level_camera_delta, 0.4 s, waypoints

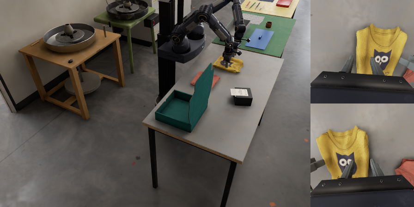R 551 1154 1834, 11 98 18, -49 21 -85, 47. L 636 1154 1978, -11 98 -18, -49 -21 -85, 47. Base. Camera 1221, -2 65 76, 100 4 0

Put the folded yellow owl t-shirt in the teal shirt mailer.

R502548504499500501500 L498549496502500499500
